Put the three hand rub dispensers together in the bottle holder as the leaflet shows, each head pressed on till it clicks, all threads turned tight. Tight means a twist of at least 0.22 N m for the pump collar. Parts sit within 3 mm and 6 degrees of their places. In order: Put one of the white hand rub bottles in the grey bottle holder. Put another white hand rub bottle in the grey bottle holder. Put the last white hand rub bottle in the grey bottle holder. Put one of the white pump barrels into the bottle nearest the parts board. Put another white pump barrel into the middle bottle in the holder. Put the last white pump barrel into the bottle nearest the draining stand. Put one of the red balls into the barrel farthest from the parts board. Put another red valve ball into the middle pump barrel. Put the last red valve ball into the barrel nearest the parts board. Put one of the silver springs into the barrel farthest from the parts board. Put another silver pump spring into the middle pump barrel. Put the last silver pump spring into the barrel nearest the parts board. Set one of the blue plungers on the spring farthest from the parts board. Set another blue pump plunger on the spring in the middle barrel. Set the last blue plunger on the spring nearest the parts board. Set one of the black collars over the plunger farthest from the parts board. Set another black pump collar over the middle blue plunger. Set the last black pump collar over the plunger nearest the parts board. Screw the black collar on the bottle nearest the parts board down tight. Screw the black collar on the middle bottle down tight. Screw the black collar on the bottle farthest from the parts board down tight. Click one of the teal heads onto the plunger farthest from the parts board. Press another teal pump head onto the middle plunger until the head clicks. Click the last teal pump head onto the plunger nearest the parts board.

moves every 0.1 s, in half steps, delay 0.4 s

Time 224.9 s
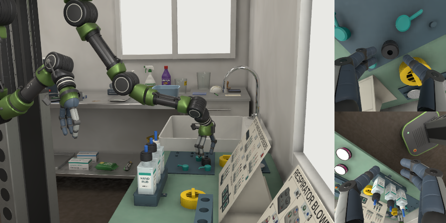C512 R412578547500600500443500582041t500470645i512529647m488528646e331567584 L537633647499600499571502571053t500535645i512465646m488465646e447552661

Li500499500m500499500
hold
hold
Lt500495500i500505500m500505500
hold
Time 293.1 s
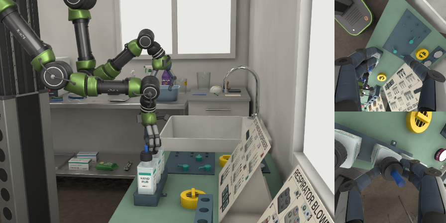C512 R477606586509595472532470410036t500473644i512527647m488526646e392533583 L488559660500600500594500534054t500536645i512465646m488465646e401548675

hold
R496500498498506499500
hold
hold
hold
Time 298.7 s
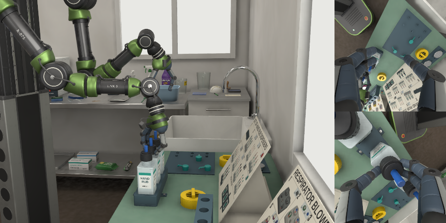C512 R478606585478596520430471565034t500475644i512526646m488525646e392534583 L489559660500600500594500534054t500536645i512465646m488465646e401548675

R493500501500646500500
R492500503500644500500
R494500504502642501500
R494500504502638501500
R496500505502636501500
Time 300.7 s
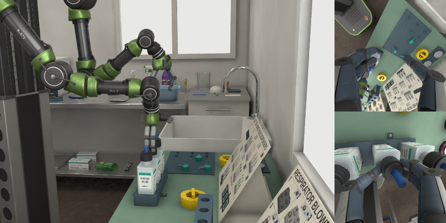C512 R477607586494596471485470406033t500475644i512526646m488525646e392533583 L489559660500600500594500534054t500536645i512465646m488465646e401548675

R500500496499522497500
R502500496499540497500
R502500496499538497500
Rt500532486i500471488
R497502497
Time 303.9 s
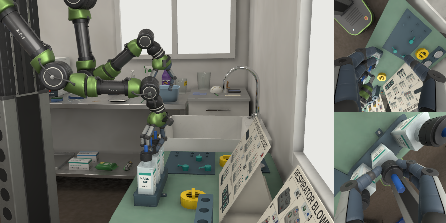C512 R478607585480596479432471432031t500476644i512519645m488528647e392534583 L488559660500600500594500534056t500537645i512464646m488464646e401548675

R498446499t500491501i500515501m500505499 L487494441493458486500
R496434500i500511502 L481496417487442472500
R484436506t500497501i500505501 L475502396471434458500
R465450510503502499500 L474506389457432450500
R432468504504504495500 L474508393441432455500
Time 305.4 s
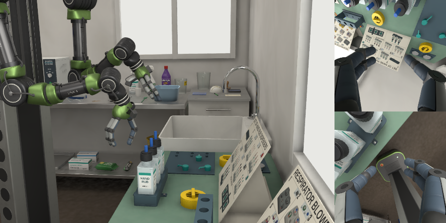C512 R447597573489599491424486437056t500463645i512536646m488536647e354548579 L482561620551573455518542589058t500538645i512463646m488463646e392548681

R464526415503504495500 L493508457437428546500
R481516441 L493508457442428550500
R492508461 L492508455445428552500
L491510452452426557500
L489510447457426560500
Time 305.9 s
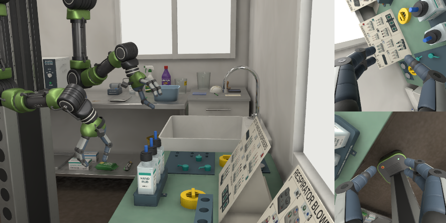C512 R429605552498600499418498442056t500463645i512536646m488536647e339548582 L481563611560560448469578555058t500538645i512463646m488463646e391548681

L489512442466424564500
L490514436474424565500
L489518427487422567500
L491522419502422567500
L490528412516420565500
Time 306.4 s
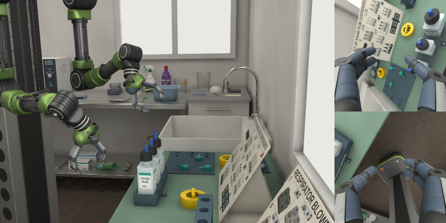C512 R425608541500600500418500443056t500463645i512536646m488536647e341548581 L479566599563566459424564486058t500538645i512463646m488463646e396548677

L490534407530420560500
L488542406537416550500
L486548406536412541500
L485560412530410527500
L487568423519412515500
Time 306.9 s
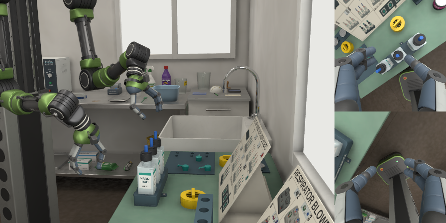C512 R425608541499600500418499443056t500463645i512536646m488536647e341548581 L477570585545588482425526440058t500538645i512463646m488463646e411546661

L490570445511430505500
L493566466504454500500
L496552485501476498500
L497538497
L498520499
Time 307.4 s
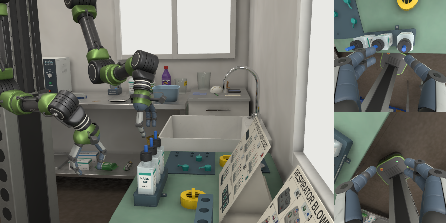C512 R426608541499600500418499443056t500463645i512536646m488536647e341548582 L475581565511597524468526409058t500538645i512463646m488463646e425535636

L499510502
hold
hold
hold
hold
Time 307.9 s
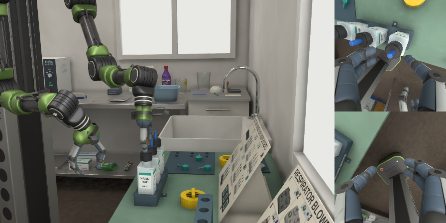C512 R425608541499600500418499443056t500463645i512536646m488536647e341548582 L474593559502596530494530405058t500538645i512463646m488463646e426532632

hold
R501500503
R503500503
hold
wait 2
L497512503499500502500t500496500i500504500m500504500
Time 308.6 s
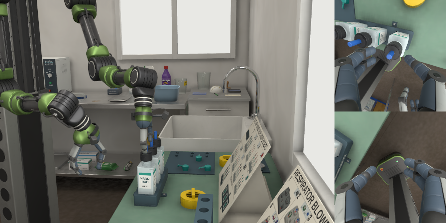C512 R426608541499600500418499443056t500463645i512536646m488536647e341548582 L474594559502596529494529405058t500538645i512463646m488463646e426532632

L496528505t500497500i500502500m500502500
L497544505i500503500m500503500
L497548505t500497500i500503500m500503500
L498540504t500492499i500507499m500507499
L499526502t500498500i500502500m500501500
L499514502t500501501i500499501
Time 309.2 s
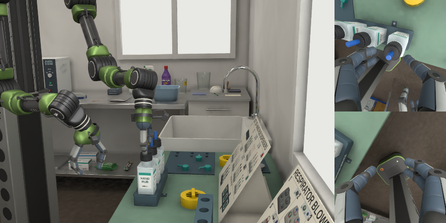C512 R426608541499600500418499443056t500463645i512536646m488536647e341548581 L473596559502596529494529405054t500536645i512465646m488465646e426532632

Li500497501
hold
hold
hold
Lt500495500i500505500m500504501
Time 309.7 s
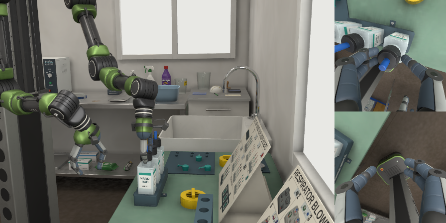C512 R426608541499600500418499443056t500463645i512536646m488536647e341548581 L473604559501596529494529405046t500532645i512469646m488468646e427532632

hold
Lt500495500i500506500m500505501
Lt500494500i500506500m500505500
Lt500494500i500506500m500506500
Lt500499500i500501500m500503500
Lt500493498i500506498m500506498
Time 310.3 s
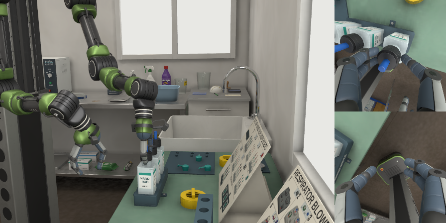C512 R426608541499600500418499443056t500463645i512536646m488536647e341548581 L473604559501596529494529405044t500531646i512470647m488469647e427532632

Lt500487496i500511497m500511497
Lt500481493i500515495m500514495
Li500514496m500514496
L497498503500516500500t500482494i500515496m500515496
L497498503500540500500
L494498504500572500500
L494500504498602499500
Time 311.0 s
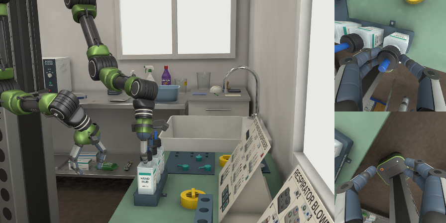C512 R426608541499600500418499443056t500463645i512536646m488536647e341548581 L473604559501596529494529405036t500526645i512474647m488474647e427532632

L493500506498624499500
L495500506500636500500
L495500506500638500500
L497500507500638500500
R499498502 L498500508499638502500
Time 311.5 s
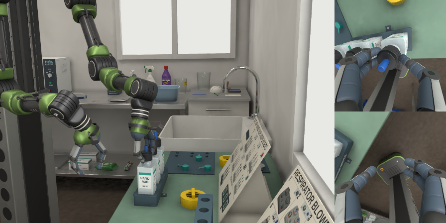C512 R426608541499600500418499443056t500463645i512536646m488536647e341548581 L473604560515596525452529417035t500526645i512474647m488474647e426532632

L499500506499636502500
L501500507500634500500
L501500507500632500500
L501500507500628500500
L502500505500626500500
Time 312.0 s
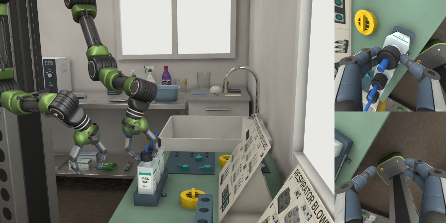C512 R426608541499600500418499443056t500463645i512536646m488536647e341548581 L473605560529596500404529499035t500526645i512474647m488474647e426532632

L503500503500626500500
L504500502500626500500
L504500502501628498500
L504500502499630497500
L502500501498634499500
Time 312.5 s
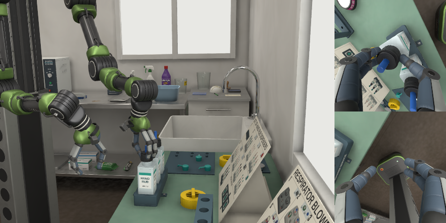C512 R426608541499600500418499443056t500463645i512536646m488536647e341548581 L473605561516596475445530578035t500526645i512474647m488474647e426532632

L503500499500636500500
L503500499501638498500
L503500499499638497500
L501500498498630499500
L501500498498618499500
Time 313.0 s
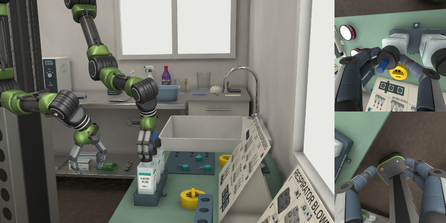C512 R426608541499600500418499443056t500463645i512536646m488536647e341548581 L474605561492595471525530592035t500526645i512474647m488473647e427532632

L500500500498588499500
L499500502499550497500
L497500503500520500500
hold
hold
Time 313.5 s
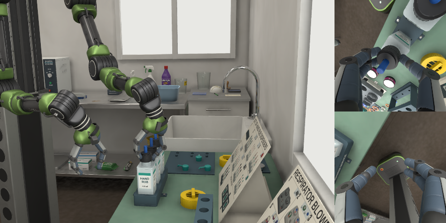C512 R426608541499600500418499443056t500463645i512536646m488536647e341548581 L474605560471595493593530522035t500526645i512474647m488473647e427532631

L499500502
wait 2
L497498501t500492498i500508498m500508498
L497496501t500501500i500501500m500501500
L499498502500496500500t500501500i500498500m500498500
L498498504500488500500t500502500i500497500m500497500
